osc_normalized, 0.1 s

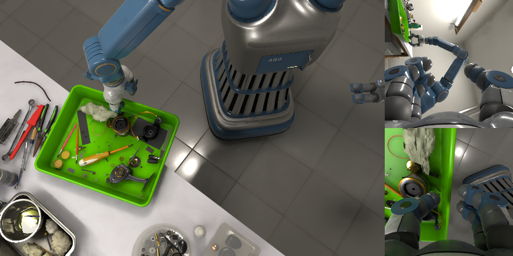R 299 -554 89, 0 0 -100, -89 45 0, 24, tips 0 -24 116, 15 23 117, -15 23 117. L 417 96 197, 0 -94 34, 16 34 93, 46, tips 0 35 116, 15 -34 117, -15 -34 117. Camera 687 -402 901, -31 4 -95, 14 99 0

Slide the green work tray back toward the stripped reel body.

[0.001, 0.000, -0.037, 0.000, 0.000, 0.000, 0.58, 0.000, 0.000, 0.000, 0.000, 0.000, 0.000, 0.000, 0.000, 0.000, 0.000, 0.000, 0.000, 0.000, 0.000, 0.000, 0.19, 0.000, 0.000, 0.000, 0.000, 0.000, 0.000, 0.000, 0.000, 0.000]
